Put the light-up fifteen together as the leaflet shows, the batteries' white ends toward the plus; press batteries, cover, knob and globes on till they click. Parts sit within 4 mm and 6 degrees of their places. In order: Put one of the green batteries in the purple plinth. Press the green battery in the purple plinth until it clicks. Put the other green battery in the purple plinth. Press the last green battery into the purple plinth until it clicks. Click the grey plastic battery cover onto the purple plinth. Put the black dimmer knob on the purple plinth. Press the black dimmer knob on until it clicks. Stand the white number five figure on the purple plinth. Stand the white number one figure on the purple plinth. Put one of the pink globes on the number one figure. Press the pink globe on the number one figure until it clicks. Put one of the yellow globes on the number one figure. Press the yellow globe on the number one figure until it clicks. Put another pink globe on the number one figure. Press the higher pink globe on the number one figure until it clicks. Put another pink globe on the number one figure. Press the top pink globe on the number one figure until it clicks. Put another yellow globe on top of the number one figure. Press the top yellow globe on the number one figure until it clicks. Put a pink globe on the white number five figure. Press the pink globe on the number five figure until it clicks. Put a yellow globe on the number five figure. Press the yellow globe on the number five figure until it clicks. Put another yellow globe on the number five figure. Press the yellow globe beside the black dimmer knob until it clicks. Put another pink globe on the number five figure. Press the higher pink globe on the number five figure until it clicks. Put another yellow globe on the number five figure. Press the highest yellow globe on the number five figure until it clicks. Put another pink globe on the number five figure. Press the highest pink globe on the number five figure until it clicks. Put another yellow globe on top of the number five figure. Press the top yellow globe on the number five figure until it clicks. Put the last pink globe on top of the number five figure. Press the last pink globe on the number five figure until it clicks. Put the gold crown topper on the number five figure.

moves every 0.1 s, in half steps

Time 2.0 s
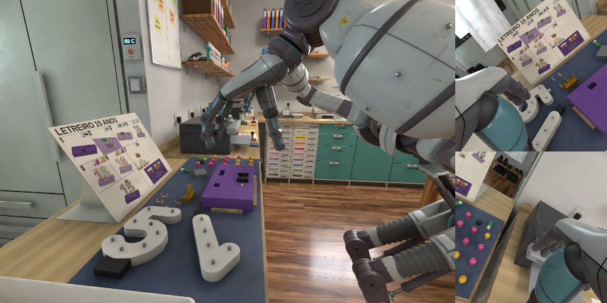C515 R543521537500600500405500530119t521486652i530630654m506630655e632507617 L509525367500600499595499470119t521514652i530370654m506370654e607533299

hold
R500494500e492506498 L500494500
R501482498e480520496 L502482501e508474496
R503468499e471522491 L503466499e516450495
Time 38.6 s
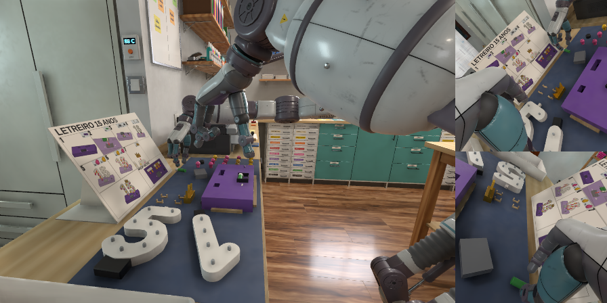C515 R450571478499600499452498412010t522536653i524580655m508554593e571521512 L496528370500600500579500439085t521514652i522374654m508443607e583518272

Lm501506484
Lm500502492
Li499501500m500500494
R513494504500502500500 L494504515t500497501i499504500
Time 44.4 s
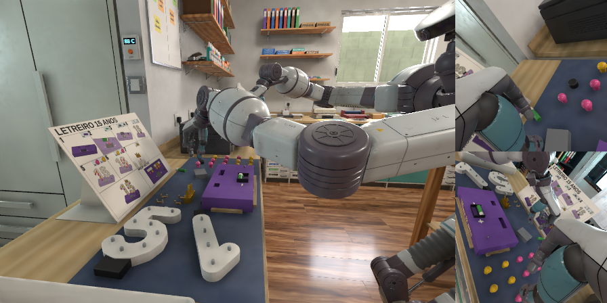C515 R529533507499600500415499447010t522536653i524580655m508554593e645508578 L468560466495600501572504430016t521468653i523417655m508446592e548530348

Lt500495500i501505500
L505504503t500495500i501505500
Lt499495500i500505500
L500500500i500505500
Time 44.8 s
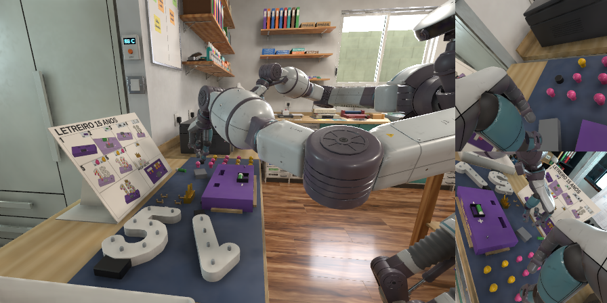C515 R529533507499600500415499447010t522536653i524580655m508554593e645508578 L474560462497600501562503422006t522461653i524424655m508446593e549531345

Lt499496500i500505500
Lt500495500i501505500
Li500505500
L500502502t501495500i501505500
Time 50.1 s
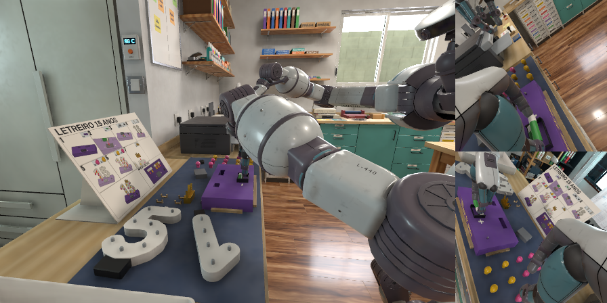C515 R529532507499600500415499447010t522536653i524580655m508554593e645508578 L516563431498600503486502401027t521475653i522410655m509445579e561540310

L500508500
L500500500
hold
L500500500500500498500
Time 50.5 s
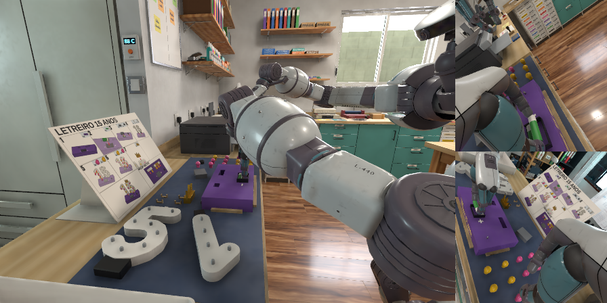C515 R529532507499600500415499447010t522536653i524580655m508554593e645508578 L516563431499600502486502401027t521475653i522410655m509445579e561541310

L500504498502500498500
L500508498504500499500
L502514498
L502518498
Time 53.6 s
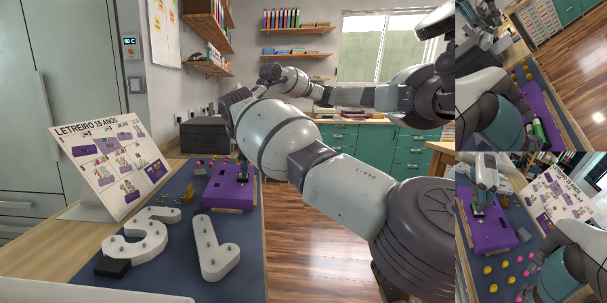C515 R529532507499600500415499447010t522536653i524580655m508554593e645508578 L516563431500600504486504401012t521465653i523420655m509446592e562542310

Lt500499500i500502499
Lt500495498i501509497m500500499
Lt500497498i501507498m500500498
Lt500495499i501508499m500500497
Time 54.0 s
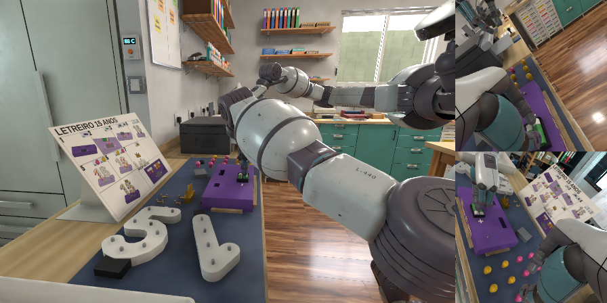C515 R529532507499600500415499447010t522536653i524580655m508554593e645508578 L516563431500600504486504401003t522460652i524428653m509446591e562542310

Lt500503501i499495502m500500501
Lt500500502i499495502
Lt500499500i500501500
Lt502484496i503516495m500500498
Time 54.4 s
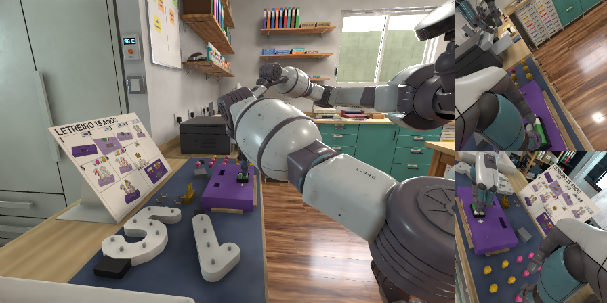C515 R529532507499600500415499447010t522536653i524580655m508554593e645508578 L516563431500600504486504401005t522461653i524425655m509446592e562542310

L500502500t500499500i500499500m500500501
L500508500m500500501
L500514498e503500493
L500518498
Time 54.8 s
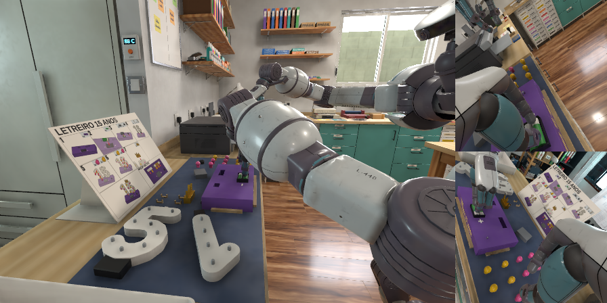C515 R529532507499600500415499447010t522536653i524580655m508554593e645508578 L516564431500600504486504401001t522457652i524425655m509446593e562542310

L500520498500498502500
L500526498t499504501
L499524496t499505502
L500526498t499506502
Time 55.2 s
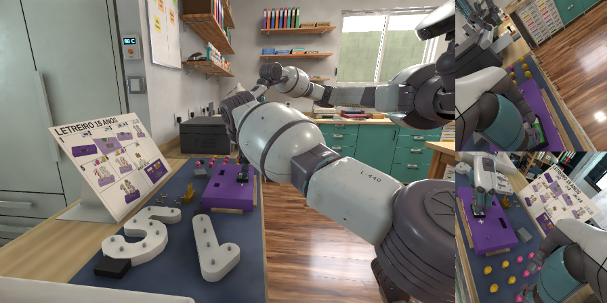C515 R530532507498600500415499447010t522536653i524580655m508554593e645508578 L516565430498600504487504401000t521455652i524424655m509446593e563542309

L498518500t500507502
L498496500t500509502
L498474498t500509502
L500472498
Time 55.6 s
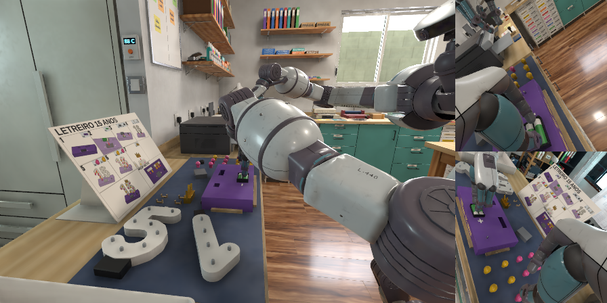C515 R529533507499600500415499447010t522536653i524580655m508554593e645508578 L516562430499600504487504401008t521463654i524424655m509446593e562542309

Lt500499500
Lt501496499
hold
hold
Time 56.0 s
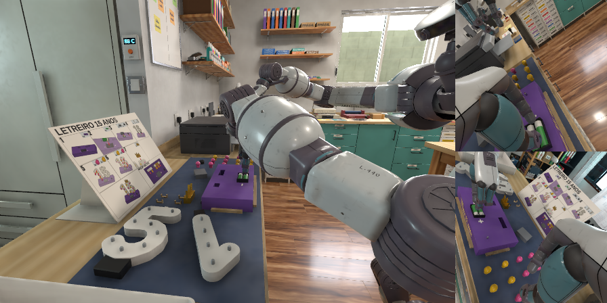C515 R529532507499600500415499447010t522536653i524580655m508554593e645508578 L516562430499600504487504401005t522460653i524424655m509446593e562541309

Lt500499500
L498500500
hold
L500500502
hold
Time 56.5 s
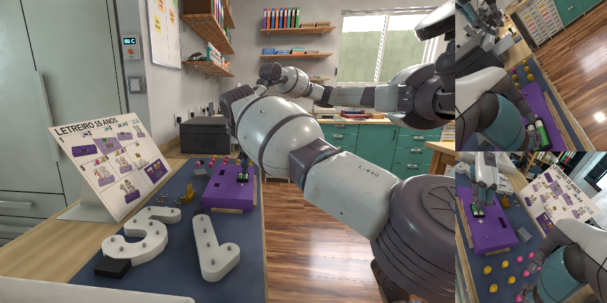C515 R529532507499600500415499447010t522536653i524580655m508554593e645508578 L516562430499600504487504401005t522460653i524424655m509446593e562541309

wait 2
Lt500502500i500497501m500500501
Lt499514503i500483503m499499515
Lt499533503i502469503m498480544
Lt500543500i506456499m499444557
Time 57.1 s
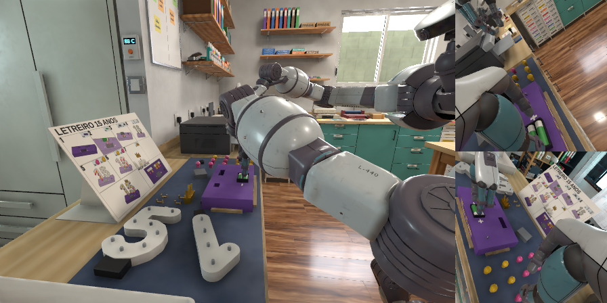C515 R529532507499600500415499447010t522536653i524580655m508554593e645508578 L516562430499600504487504401040t521480657i524401658m507439623e562541309

Lt501541496i506462496m501429544
Li508476495m502443518
Li505491498m502474502
Lm501490500
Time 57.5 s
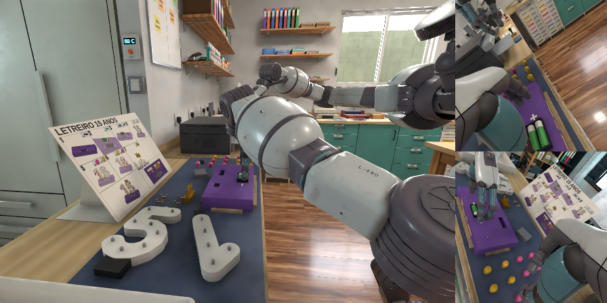C515 R529532507499600500415499447010t522536653i524580655m508554593e645508578 L516562430499600504487504401119t522513652i533370654m509373654e562541309

Li501499500
L495498505t500494501i501506501m500503500
L478490517500494500500t500490501i500509501m500509499
L457482536500488500500t500488501i500511500m500511499
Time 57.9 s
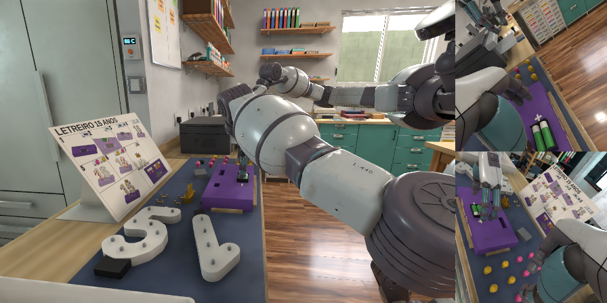C515 R529532507499600500415499447010t522536653i524580655m508554593e645508578 L513560433499600504490504401108t522506653i534378655m509377654e561540311

L431478558498482498500t500488500i500510500m500510500e465472564
L413482571496478499500t499489500i500510500m500510500e459466583
L406490578496476501500t499494500i500511500m500511500e463470592
L404498578498474500500t500495500i500505500m500505500e469474595
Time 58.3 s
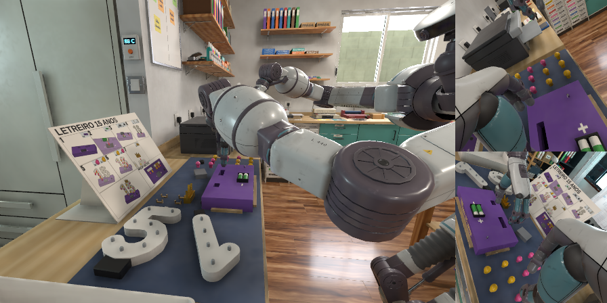C515 R529533507499600500415499447010t522536653i524580655m508554593e644508578 L495557448501600502506502400084t521495653i533391655m509390654e553534328

L404506578498474500500t500496500i500504500m500505500e473472597
L407518574498476502500t500493500m500502500
L420544566499480504500t500500501i500501500m500501500
L437560551499486504500t500498500i500501500m500501500
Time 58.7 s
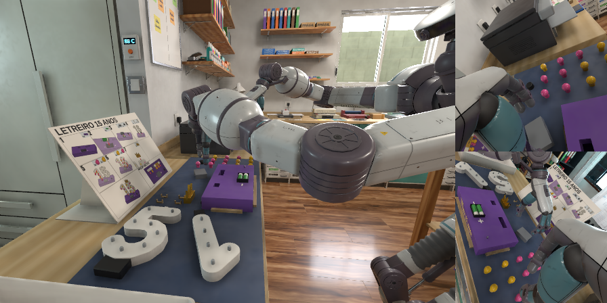C515 R529532507499600500415499447010t522536653i524580655m508554593e644508578 L478561461502600500520500402077t521490653i533393655m509392654e548530349

L463560527499492504500t500501500m500501500
L485542508501496504500
L498522498
hold
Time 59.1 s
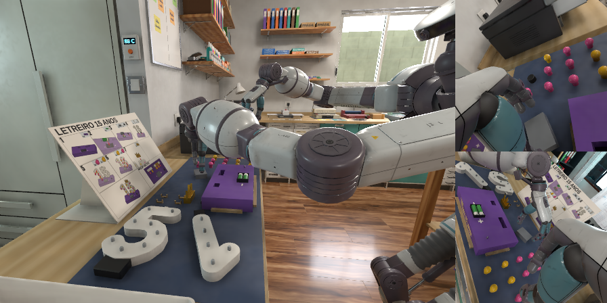C515 R529532507499600500415499447010t522536653i524580655m508554593e644508578 L473571464500600500524500403077t521491653i533393655m509393654e549534355

hold
hold
hold
L500516500498500500500
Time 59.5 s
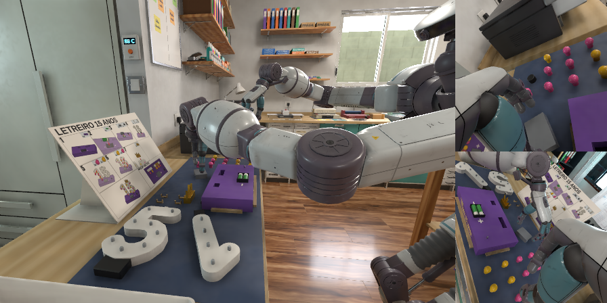C515 R529533507499600500415499447010t522536653i524580655m508554593e645508578 L473571465500600500524500403077t521491653i533393655m509393654e549534354

L500530500
L500536502498500500500
L500530502
L500518500
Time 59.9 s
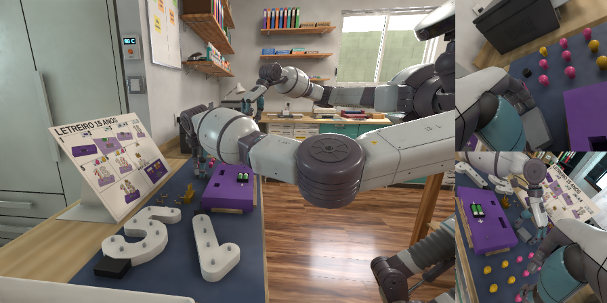C515 R529533507499600500415499447010t522536653i524580655m508554593e645508578 L473578465500600499524499403077t521491653i533393655m509393654e549537355

hold
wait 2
Lt500499500i500501500m500502500
Lt500496500i500505500m500505500
hold
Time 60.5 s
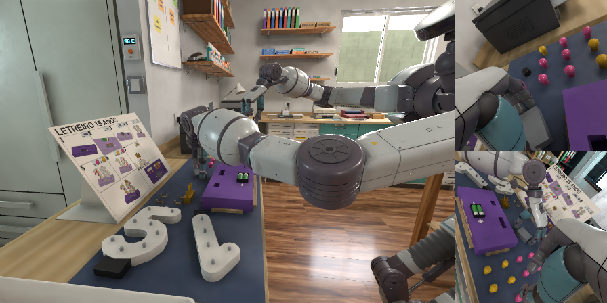C515 R529532507499600500415499447010t522536653i524580655m508554593e645508578 L473578465500600499524499403076t521490653i533394655m509394654e549537355

Lt500496500i500505500m500505500
Lt500496500i500505500m500505500
Lt500496500i500505500m500505500
Lt500496500i500505500m500505500
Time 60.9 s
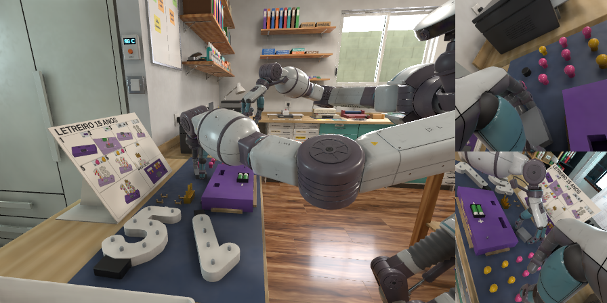C515 R529532507499600500415499447010t522536653i524580655m508554593e645508578 L473578465500600499524499403064t521485653i533401655m509401654e549537355

Lt500501500i500505500m500505500
Lt500495500i500502500m500502500
Lt501480498i499508499m500507498
Lt502466494i499513498m500512497
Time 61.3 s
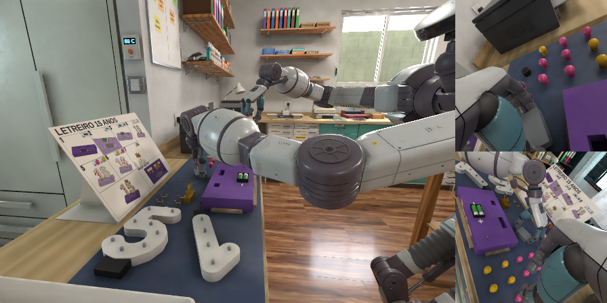C515 R529532507499600500415499447010t522536653i524580655m508554593e645508578 L473578465500600499524499403061t521484653i533403655m509403654e549537355

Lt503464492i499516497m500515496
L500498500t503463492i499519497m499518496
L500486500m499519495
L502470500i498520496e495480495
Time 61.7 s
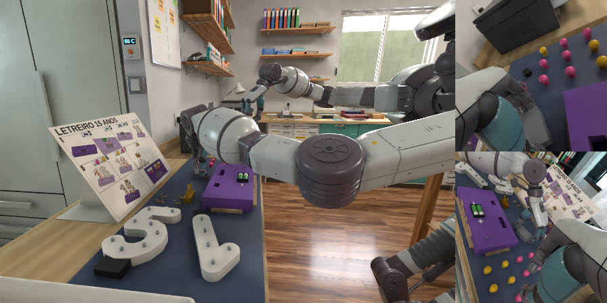C515 R529533507499600500415499447010t522536653i524580655m508554593e645508578 L473576465500600499524499403058t521482653i534404655m509403654e549537355

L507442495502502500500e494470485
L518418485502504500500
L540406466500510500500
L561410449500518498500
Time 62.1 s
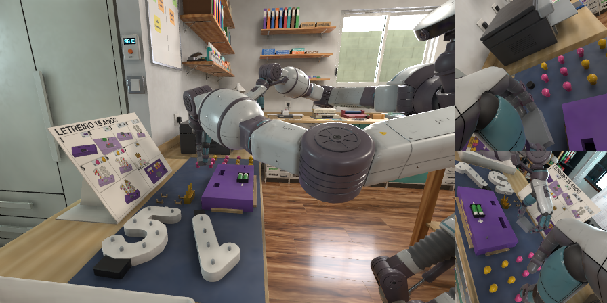C515 R529533507499600500415499447010t522536653i524580655m508554593e645508578 L478562461499600499520500402058t521482653i533404654m509404654e548530349

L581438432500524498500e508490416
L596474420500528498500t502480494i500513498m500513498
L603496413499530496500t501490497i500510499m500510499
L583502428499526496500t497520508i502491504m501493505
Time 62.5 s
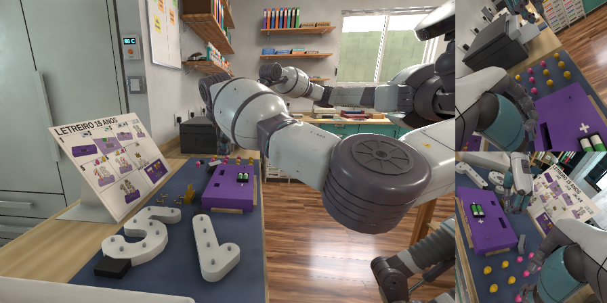C515 R529533507499600500415499447010t522536653i524580655m508554593e645508578 L497553445498600500501500400000t524443645i532428651m508427649e552532329

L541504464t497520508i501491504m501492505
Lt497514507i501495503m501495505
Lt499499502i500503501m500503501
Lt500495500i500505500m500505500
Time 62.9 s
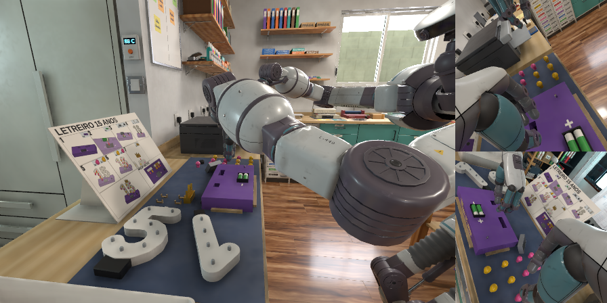C515 R529533507499600500415499447010t522536653i524580655m508554593e645508578 L502554441500600500496500400017t521459653i533422655m509422655e554534324

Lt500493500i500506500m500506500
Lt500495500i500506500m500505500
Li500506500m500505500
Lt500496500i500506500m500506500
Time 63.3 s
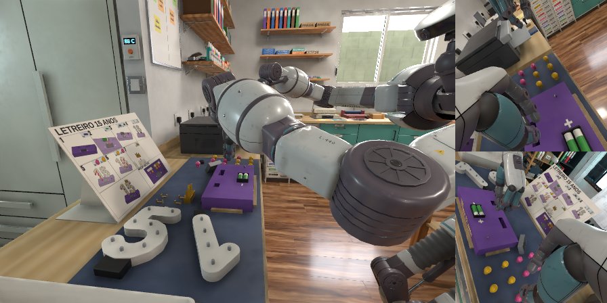C515 R529532507499600500415499447010t522536653i524580655m508554593e644508578 L502554441500600499496499400004t521453653i533428655m509428655e554533325

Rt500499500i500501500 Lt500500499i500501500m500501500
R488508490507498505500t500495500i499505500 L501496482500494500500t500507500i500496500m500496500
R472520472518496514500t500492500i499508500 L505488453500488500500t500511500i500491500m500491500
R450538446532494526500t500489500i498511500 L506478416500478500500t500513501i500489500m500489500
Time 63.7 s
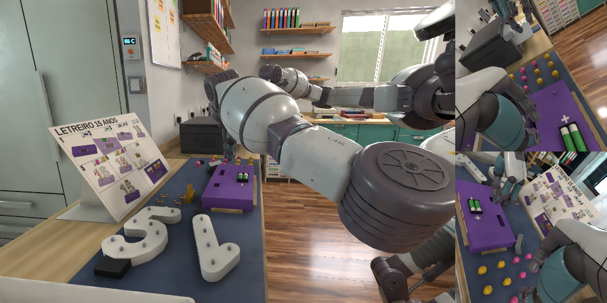C515 R525535504492599508417498445019t522531653i523585655m508554593e642509577 L503552435500600499502499400015t521459653i533424655m509424655e555533320

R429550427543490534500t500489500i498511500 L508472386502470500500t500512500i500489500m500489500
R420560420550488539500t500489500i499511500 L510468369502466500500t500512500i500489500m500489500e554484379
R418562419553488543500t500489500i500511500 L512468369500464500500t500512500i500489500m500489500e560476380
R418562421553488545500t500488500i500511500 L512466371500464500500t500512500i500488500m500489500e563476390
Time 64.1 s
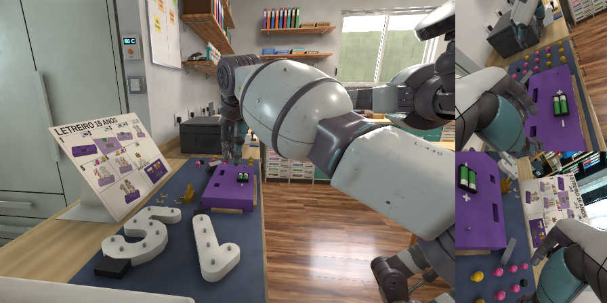C515 R506548489464584540422497437039t521518653i522599655m508554593e624514569 L505545407499600500528500404043t521474653i533410655m509410655e566530296

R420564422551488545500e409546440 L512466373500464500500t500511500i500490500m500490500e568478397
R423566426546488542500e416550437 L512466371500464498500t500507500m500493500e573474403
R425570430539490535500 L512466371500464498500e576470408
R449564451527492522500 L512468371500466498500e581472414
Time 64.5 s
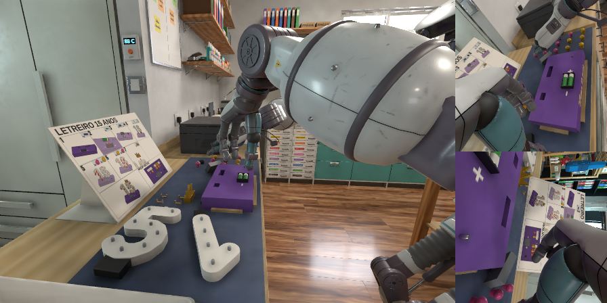C515 R489561475443557559427498431048t522511653i522605655m508554593e606524556 L508538379500600500552500415060t521482654i533403655m509402655e582525275

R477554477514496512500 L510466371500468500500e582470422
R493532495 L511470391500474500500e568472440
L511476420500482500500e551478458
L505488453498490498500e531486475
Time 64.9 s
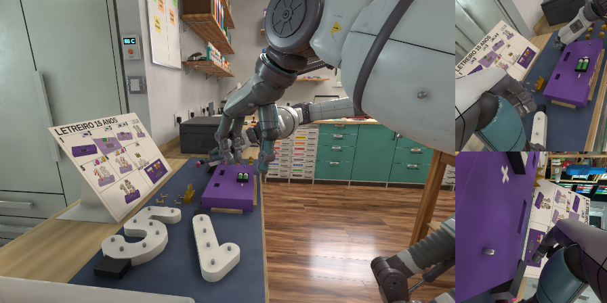C515 R488566473440552561428498431048t522511653i522605655m508554593e603529553 L510532358499600501566501425060t521482654i533402655m509402655e597520261

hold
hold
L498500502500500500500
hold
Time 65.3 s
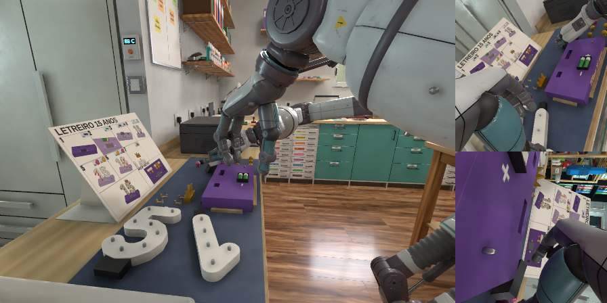C515 R487567474440552561428498430048t522511653i522605655m508554593e603529553 L510532357500600500567500426060t521482654i533402655m509402655e598519260

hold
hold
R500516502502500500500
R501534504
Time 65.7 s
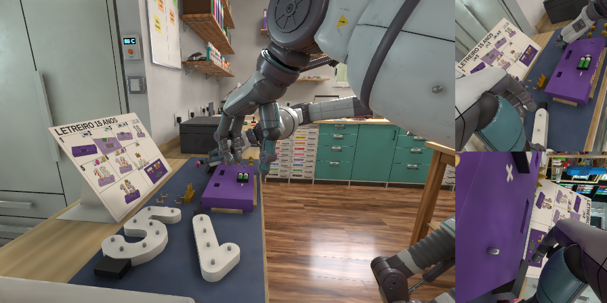C515 R488567474440552561428498430048t522511653i522605655m508554593e603530553 L510532357500600500567500426060t521482654i533402655m509402655e598519260

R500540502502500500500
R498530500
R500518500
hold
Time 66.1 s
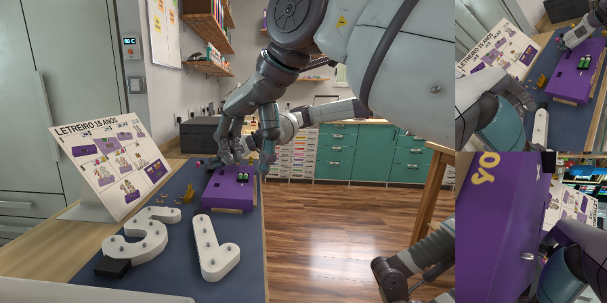C515 R488574474440552561428499431048t522511653i522605655m508554593e604533552 L510532357500600500567500426060t521482654i533402655m509402655e598519260

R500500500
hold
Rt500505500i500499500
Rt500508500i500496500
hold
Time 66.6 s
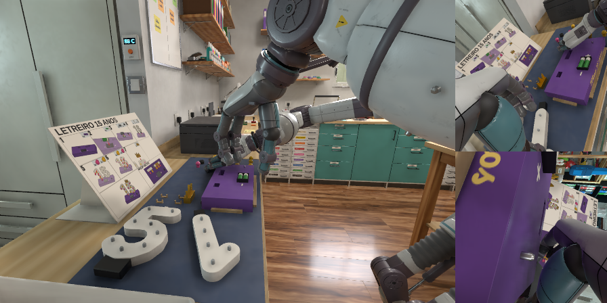C515 R488574474440552561428499430044t521514653i522604655m508554593e604533552 L510532357500600500567500426060t521482654i533402655m509402655e598519260

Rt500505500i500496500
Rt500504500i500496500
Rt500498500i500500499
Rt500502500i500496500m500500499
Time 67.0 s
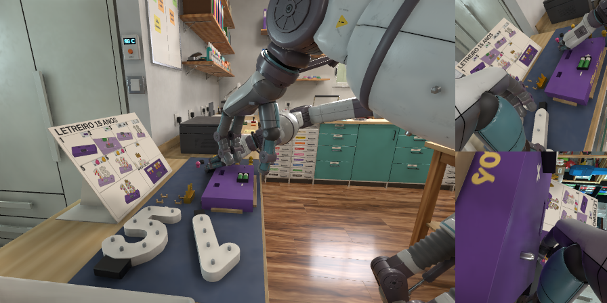C515 R488574474440552561428499430040t521517653i522601654m508554593e604533552 L510532357500600500567500426060t521482654i533402655m509402655e598519260

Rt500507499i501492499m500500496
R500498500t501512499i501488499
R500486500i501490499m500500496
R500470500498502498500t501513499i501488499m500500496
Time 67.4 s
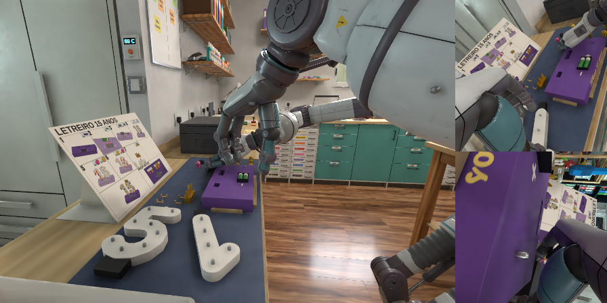C515 R488572474440552561428499431037t522519653i522598654m508554588e604533552 L510532357500600500567500426060t521482654i533402655m509402655e598519260

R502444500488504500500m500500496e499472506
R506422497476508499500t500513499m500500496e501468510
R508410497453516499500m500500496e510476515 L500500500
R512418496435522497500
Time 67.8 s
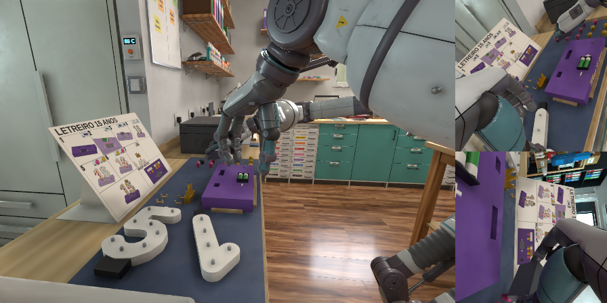C515 R489556473446567551422483439037t521519653i521599654m508554583e604528554 L510532357500600500567500426060t521482654i533402655m509402655e598519260

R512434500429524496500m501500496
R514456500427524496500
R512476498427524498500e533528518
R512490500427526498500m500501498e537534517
